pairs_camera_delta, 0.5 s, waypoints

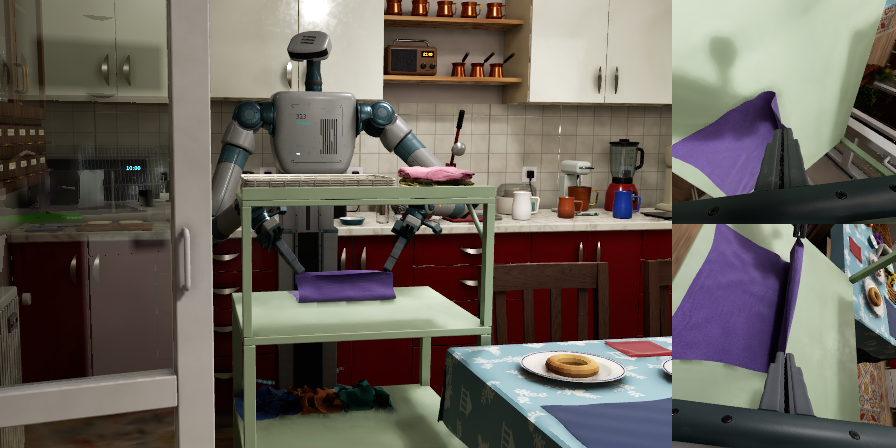R -110 138 2253, 61 75 -23, 17 -42 -89, 2. L 159 133 2308, -45 77 -45, 18 -42 -89, 2. Base. Camera 1301, 1 -99 -12

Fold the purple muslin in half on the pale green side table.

R: position x=-15 y=+2 z=+60 rotation rx=-8.2 ry=+0.1 rz=-2.0 grip=-2 | L: position x=-15 y=+2 z=+62 rotation rx=-8.2 ry=+0.2 rz=-1.8 grip=-1 | base forward=+0 left=+0 turn_left=+0.0
